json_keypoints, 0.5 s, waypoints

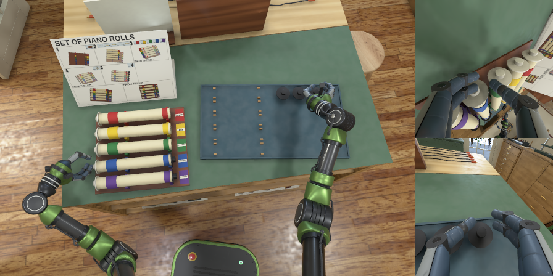R 898 -320 86, 84 -18 -51, -4 -96 28, 28, tips 0 -23 146, 12 22 147, -12 22 147. L 492 552 50, 54 -40 -75, 81 0 59, 18, tips 0 18 145, 12 -17 146, -12 -17 147. Base. Camera 290 58 1194, 29 4 -95, 11 -99 0
{"right": {"points": [797.2, -298.5, 147.3, 899.0, -297.3, 79.4, 897.2, -343.0, 92.5], "thumb": [0.0, -22.9, 145.8], "index": [11.5, 21.6, 146.8], "middle": [-11.5, 21.9, 146.7]}, "left": {"points": [427.2, 599.9, 139.9, 507.0, 552.4, 61.6, 476.3, 552.6, 39.3], "thumb": [0.0, 18.2, 145.5], "index": [11.5, -16.8, 146.4], "middle": [-11.5, -16.8, 146.5]}, "base": [0.0, 0.0, 0.000]}

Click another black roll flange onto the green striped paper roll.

{"right": {"points": [797.1, -297.2, 108.8, 898.3, -302.6, 42.1, 896.7, -337.0, 52.2], "thumb": [0.0, -16.9, 145.8], "index": [11.5, 16.6, 146.8], "middle": [-11.5, 16.9, 146.7]}, "left": {"points": [427.1, 600.4, 139.4, 507.3, 552.6, 61.6, 476.2, 552.7, 39.0], "thumb": [0.0, 17.7, 145.0], "index": [11.5, -17.1, 146.5], "middle": [-11.5, -17.0, 146.5]}, "base": [0.0, -0.1, 0.000]}
